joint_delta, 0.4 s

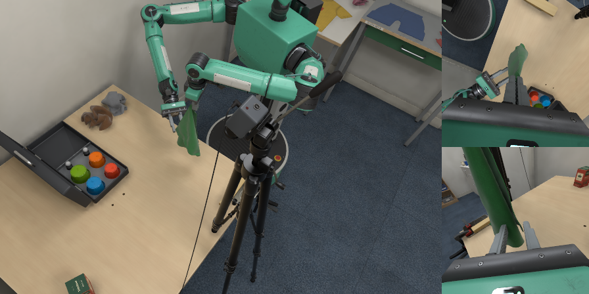R joints 83 34 -108 102 -63 -3 -38, 619 42 214, 35 88 -31, 93 -37 -1, 31. L joints 120 29 -108 92 -63 87 0, 594 120 420, -1 -1 -100, 86 52 -1, 2. Torso joints 622. Base. Camera 1176 810 1418, -44 -39 -81, -76 64 11

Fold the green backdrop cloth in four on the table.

R495507508503496507499497 L500500500500500500501499 B500500500
